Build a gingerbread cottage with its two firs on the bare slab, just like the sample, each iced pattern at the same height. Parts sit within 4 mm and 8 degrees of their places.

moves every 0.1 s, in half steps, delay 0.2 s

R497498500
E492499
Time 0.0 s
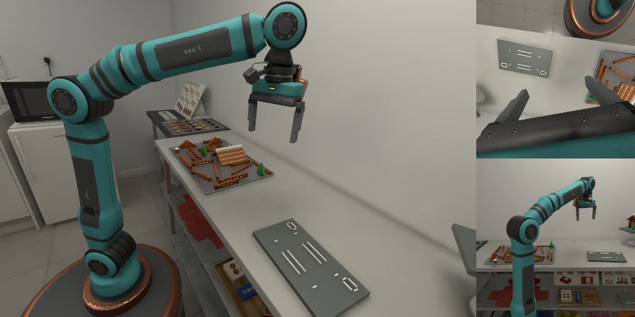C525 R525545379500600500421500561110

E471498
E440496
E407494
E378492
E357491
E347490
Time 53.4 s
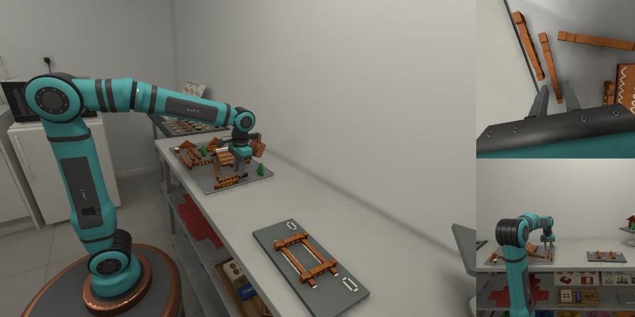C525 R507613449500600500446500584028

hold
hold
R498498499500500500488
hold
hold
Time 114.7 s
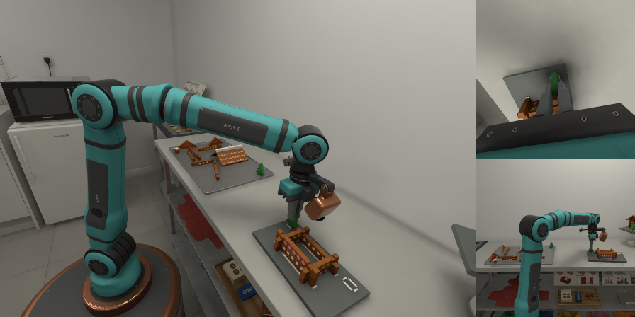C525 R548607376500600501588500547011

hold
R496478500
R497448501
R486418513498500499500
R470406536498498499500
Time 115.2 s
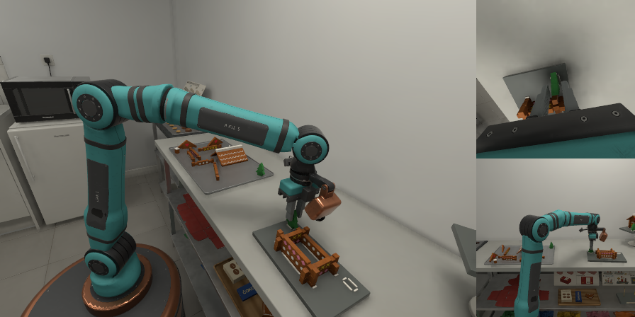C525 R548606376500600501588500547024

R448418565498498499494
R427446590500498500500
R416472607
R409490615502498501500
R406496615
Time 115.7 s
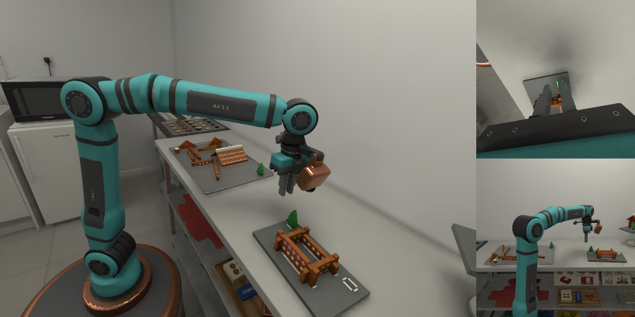C525 R540591387500600499588500547018

R407498618
R406500617500498500500
R406500617
R406500617
R404500619503498499500
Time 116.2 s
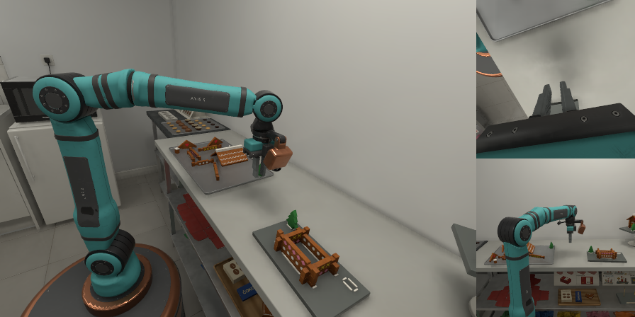C525 R522591411500600499587500548018

R406500619
R406500619502496501500
R405500619
R408502618
R407502617
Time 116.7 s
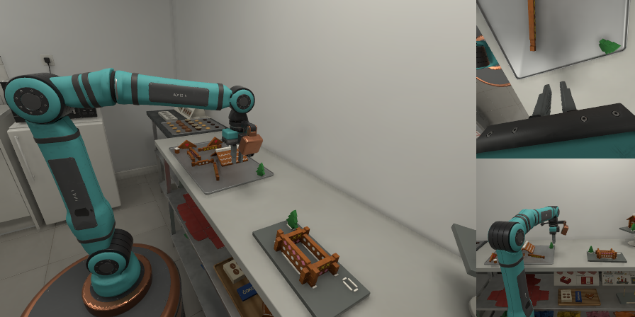C525 R503591435501600499587500550018

R407502617502498501500
R406502619
R407502619
R407504619503498499500
R408506620
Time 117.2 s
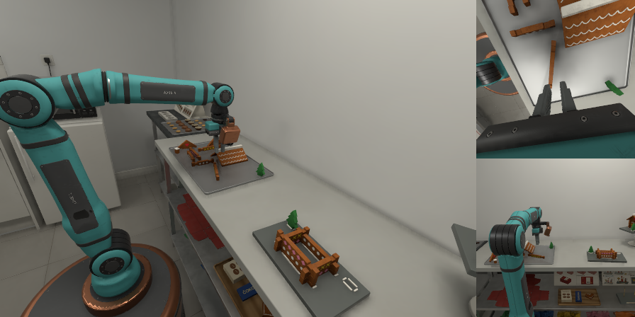C525 R484592459500600499586500551018

R407510617502498501500
R408512618
R408520618503498502500
R409528616503498502500
R418546605502496501500
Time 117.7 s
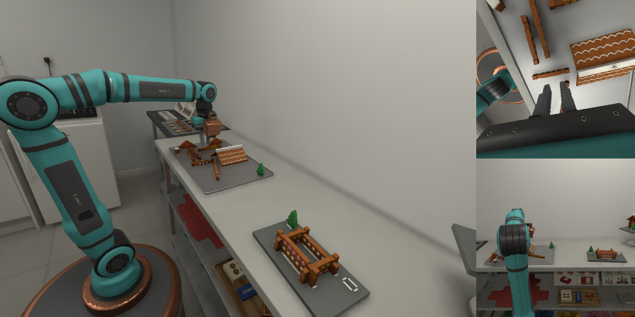C525 R465594484501600499586500552018

R434570584
R455580557
R475574532
R490552512
R496530502
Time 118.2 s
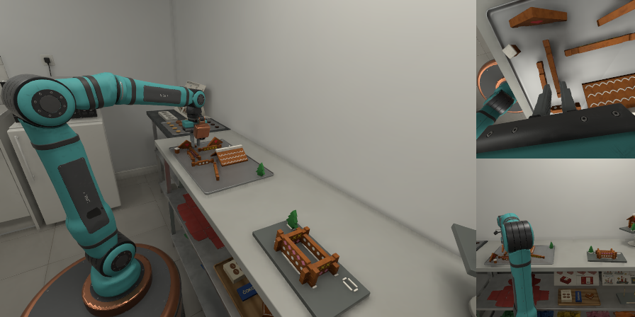C525 R452606502501600499585500553018

R498512499502500501500
R498502499
hold
hold
hold
hold
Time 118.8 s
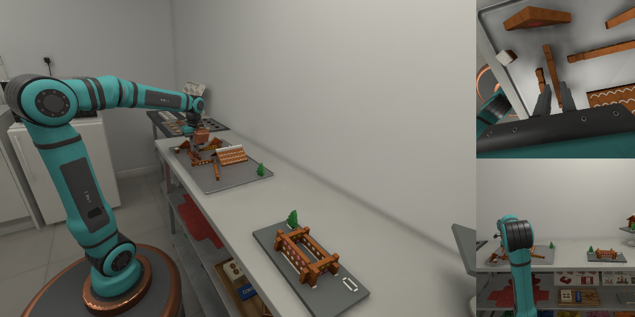C525 R451611503500600500585500553018

R501498498
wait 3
R499512497
R499526497
R499528497
R498522499
hold
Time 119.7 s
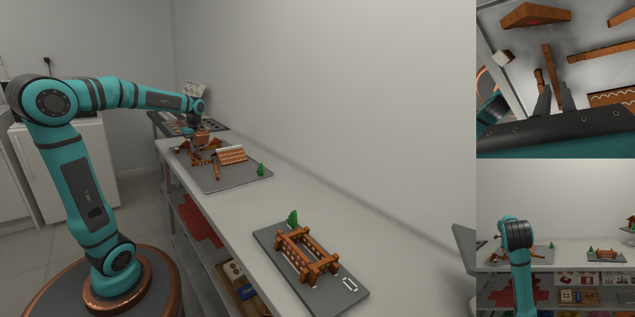C525 R451613503500600500585500553018

hold
hold
R499498497500500500497
hold
R499498497500500500485
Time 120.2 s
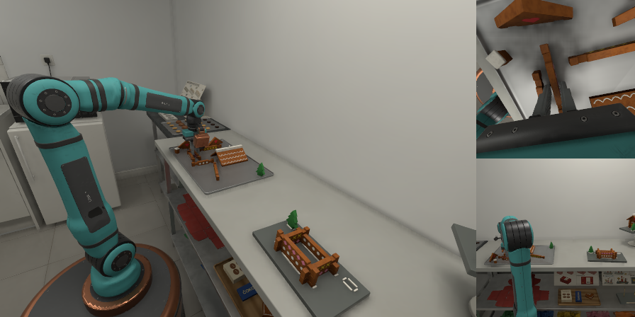C525 R451616503500600500585500553016

hold
R498492499
R498466499
R503438495
R520418468
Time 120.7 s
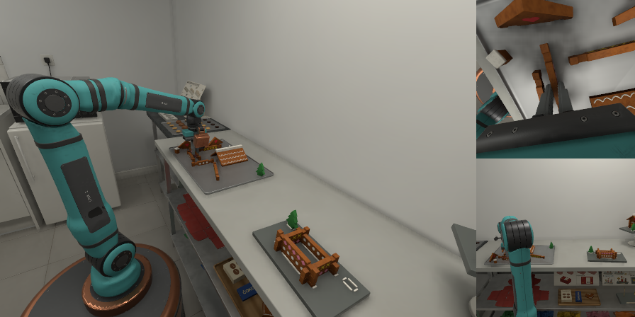C525 R451615502500600500585500553011

R541418438500502500500
R562434409
R575456391
R583474382
R583482377498502499500
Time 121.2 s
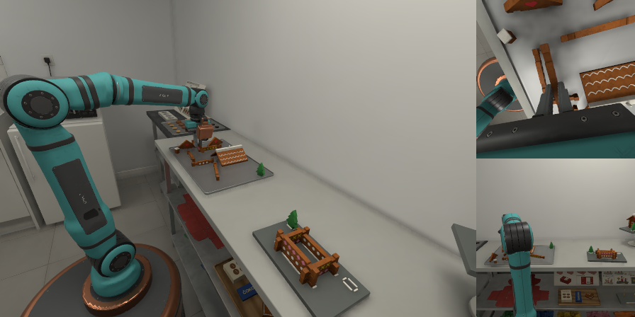C525 R458601493500600500585500553011

R584486376
R584486376499504497500
R585488376
R585486376
R586486377
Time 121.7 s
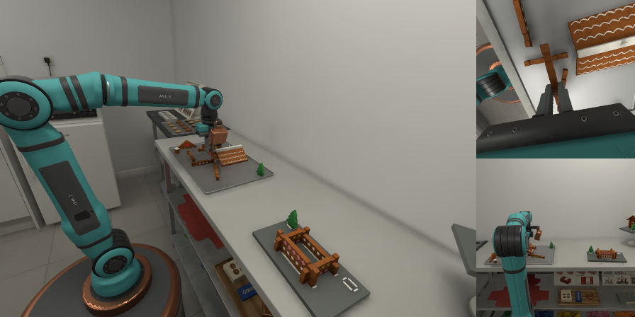C525 R475598468500600501586500552011

R585486376498502499500
R585488376
R585488376
R585488376497502498500
R585486376
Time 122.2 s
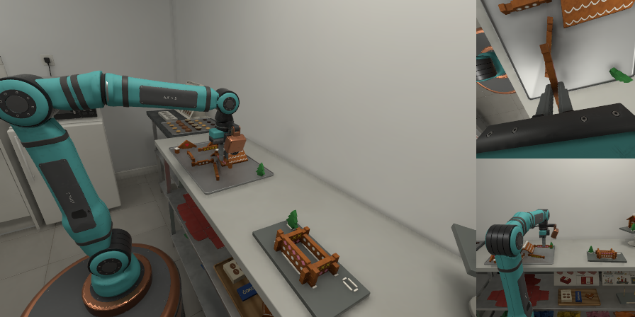C525 R493595444500600501586500551011

R584488376
R586488376498502499500
R585488376
R585488376498502499500
R583488375498502499500
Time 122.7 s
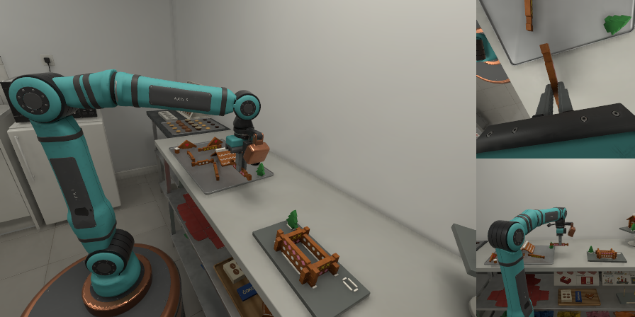C525 R511593419500600501587500550011

R585488376498502499500
R583488377498502499500
R585488378
R584488378498502499500
R585490376
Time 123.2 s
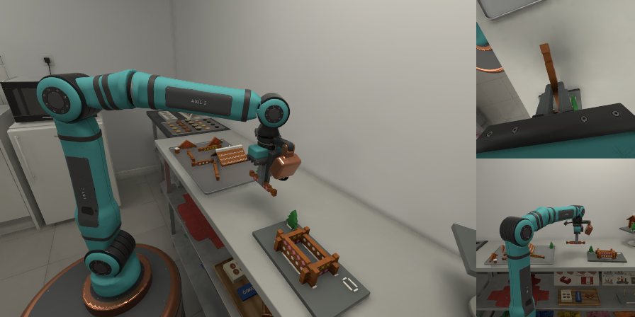C525 R528590394500600501587500549011

R585492375498502499500
R584496375498502499500
R583500377498504499500
R581510380
R572532396
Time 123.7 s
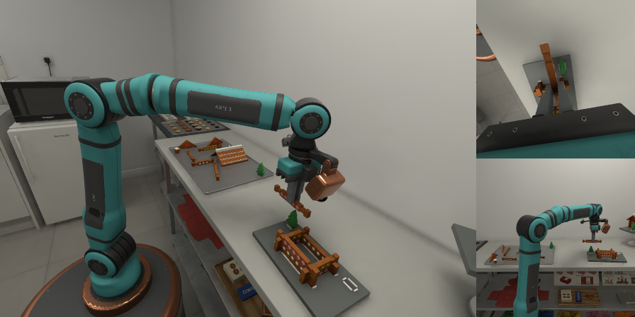C525 R546589369500600501588499547011

R558556415
R536564444
R518558471
R504536488
hold
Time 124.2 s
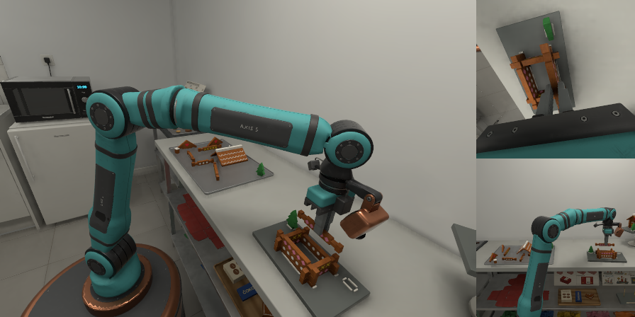C525 R559598351500600500589500546011

R498504499500502500500
hold
hold
R497498501
R497504501
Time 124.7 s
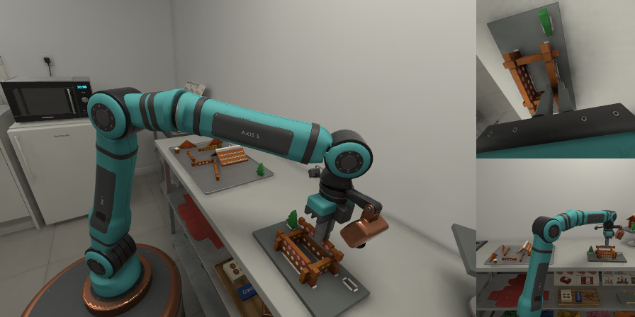C525 R559601350500600500589500546011

R497514501502500501500
R496520500
R496524498
R496518498
R498510499
hold
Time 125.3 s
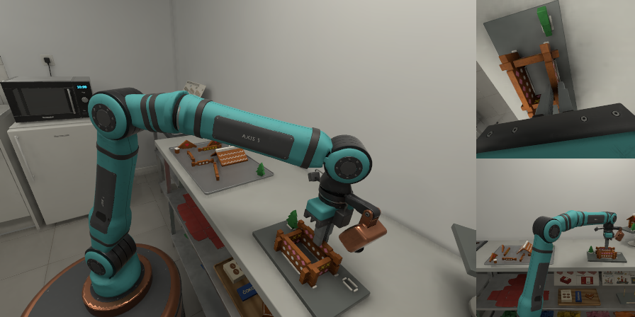C525 R559604350500600501589500546011

hold
R497500501500500500513
hold
hold
hold
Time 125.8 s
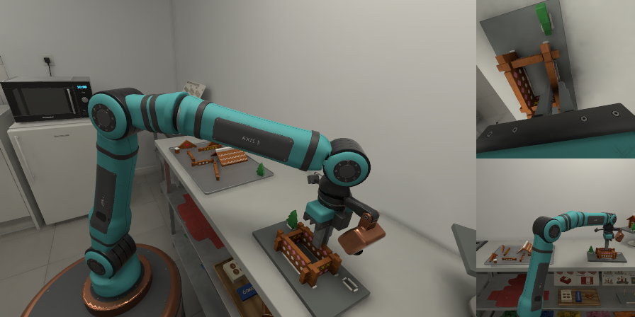C525 R559606350500600500589500546024

R496488500
R495460502500498500500
R489432512498492499500
R472420537498478499500
R449428566498466499504
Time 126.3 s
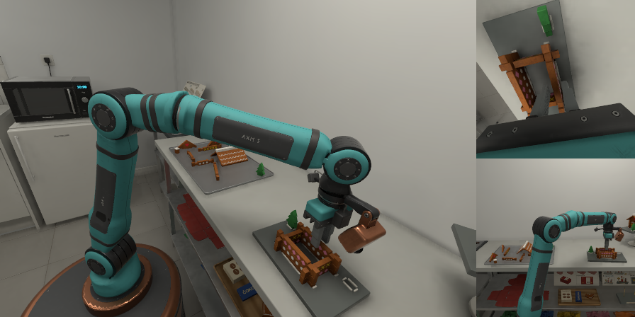C525 R559603350500600500589500546024

R430448591500460500500
R419468605501460498500
R414484611501460498500
R412494614500460500500
R413498615501462501500
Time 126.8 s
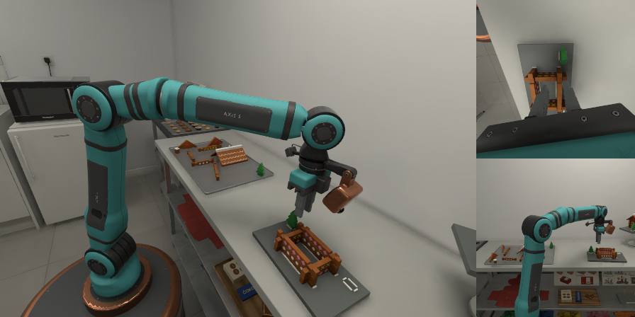C525 R548592366500600500575500566028

R412502616501462501500
R412506616503462500500
R411508617502462499500
R413508616500462500500
R412508617500462500500
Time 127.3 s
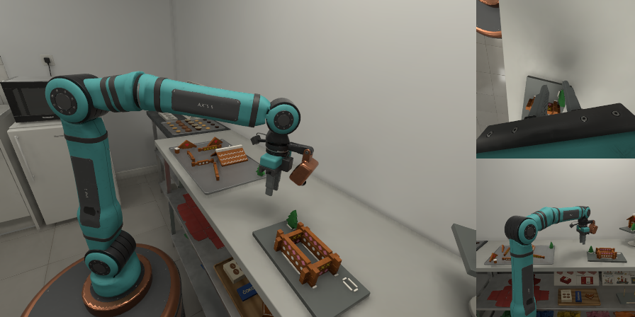C525 R530592389500600500554500584028

R412510615501462502500
R412510614503462501500
R413510615503462501500
R413510616502462499500
R412510616502462499500
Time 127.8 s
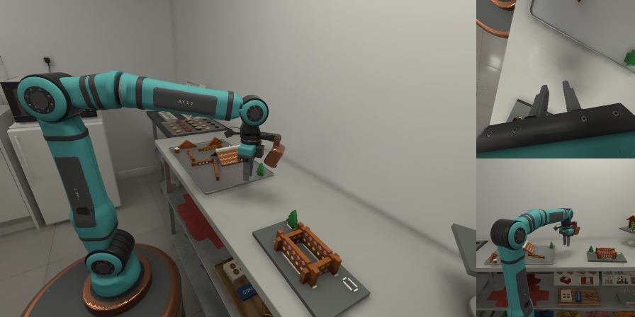C525 R513595413500600499530501595028

R411512616502462500500
R412510616502460502500
R412510616502460502500
R414510617502462502500
R413510615502462500500
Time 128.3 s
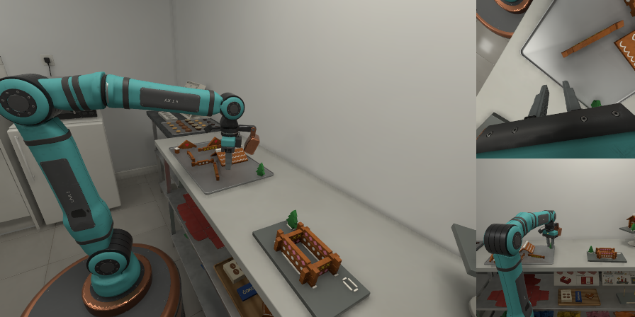C525 R495598437501600499502501600028

R412512617502462500500
R412512617502462500500
R413512617502462500500
R417518612501460502500
R428532598501460502500
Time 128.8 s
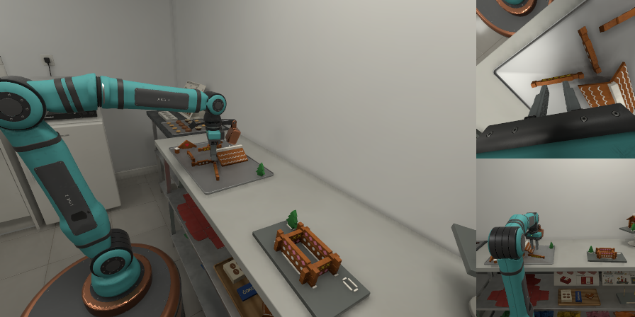C525 R477600461501600499475501597028

R442544579501464503500
R462550549502474501500
R481544526
R491528509502494501500
hold
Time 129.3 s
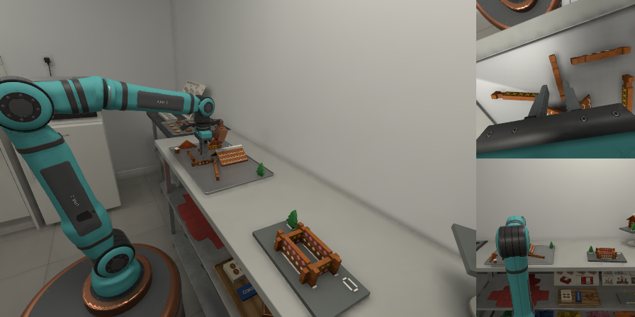C525 R465608478501600499452501588028

hold
hold
R500514500
R500528500
R500530500
R498522499
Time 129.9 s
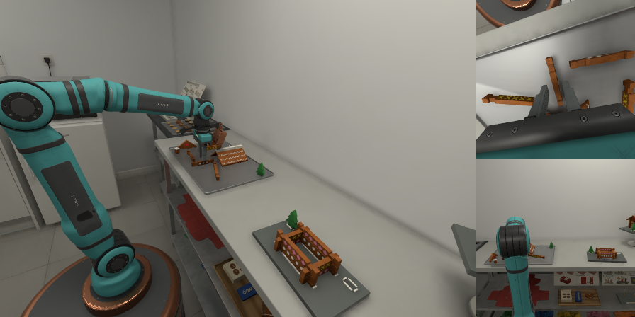C525 R464611479500600500450500587028

R498510499
hold
hold
R499498497500500500488
hold
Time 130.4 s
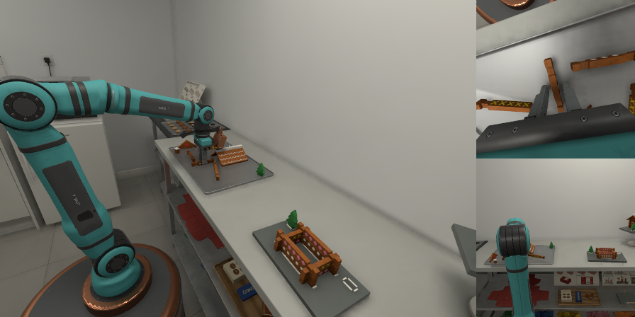C525 R464616479500600500450500587028

hold
hold
R498498499500500500484
hold
hold
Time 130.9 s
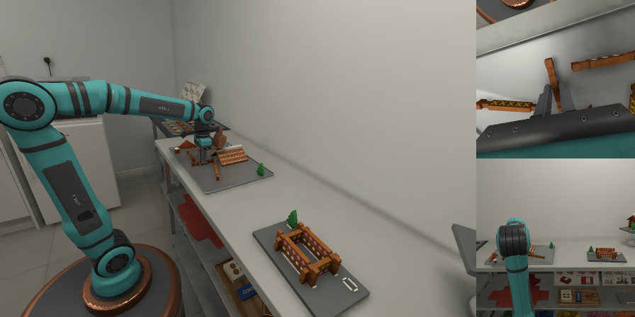C525 R464616479500600500451500587011

hold
R500494500
R498468499
R500438496
R513412477
R528404454
R549420427
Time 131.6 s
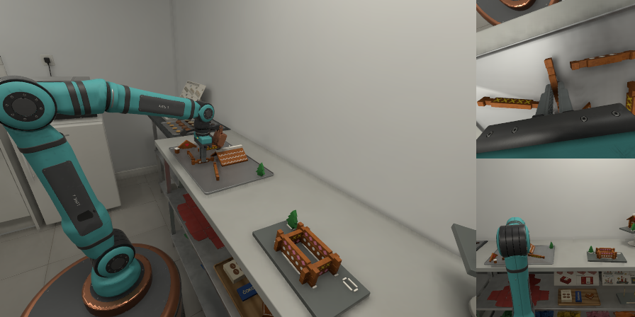C525 R465612479500600500450500587011

R563444402500502500500
R572466387
R577478380
R577484378
R579488379
